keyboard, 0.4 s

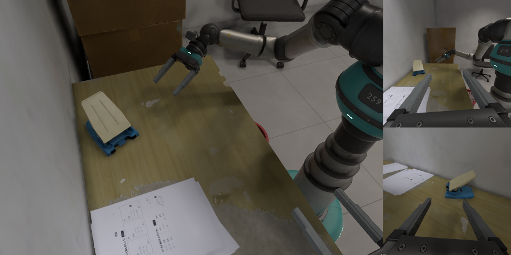R -69 603 668, -62 40 -68, -73 3 68, 80. L 240 468 206, -37 8 92, 92 -9 38, 80. Camera 1475, 2 77 63, 100 -2 0

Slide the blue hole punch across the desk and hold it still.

R> a60 f38 s36 i3 e1 l2
